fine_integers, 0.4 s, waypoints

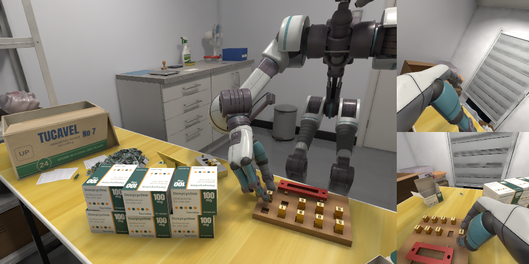R 886 -65 43, 1 56 -83, 100 -5 -3, 10, tips 21 37 154, 23 79 155, 9 54 92. L 702 122 468, 76 -48 -44, -59 -79 -15, 119, tips 21 14 152, 30 -130 154, 6 -130 154. Camera 1383 66 396, -78 -50 -37, -52 85 -5
88552,-6475,4271,-19338,-18205,-5667,960,2106,3667,15364,2327,7896,15461,898,5436,9247,70164,12158,46758,23358,-9059,15279,11900,2137,1364,15190,2993,-12968,15357,580,-13019,15446

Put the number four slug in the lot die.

88548,-6495,4303,-19338,-18206,-5667,1,2112,4411,15302,2345,7330,15471,894,5363,9193,70165,12157,46742,23358,-9060,15273,11900,2137,1364,15190,2993,-12968,15357,580,-13019,15446
